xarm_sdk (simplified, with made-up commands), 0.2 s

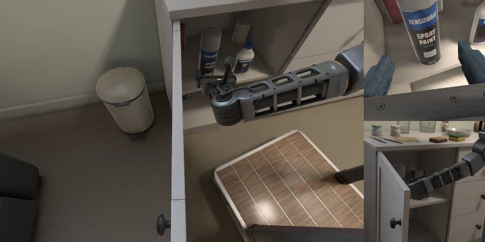R 606 214 135, 86 -38 -34, -41 -91 0, 94. Camera 241 504 554, 47 -22 -85, -43 -90 -1
arm.set_servo_cartesian([605.8, 213.8, 134.9, 179.6, -69.9, -23.6])
arm.set_gripper_position(850)

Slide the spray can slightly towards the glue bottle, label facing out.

finish()
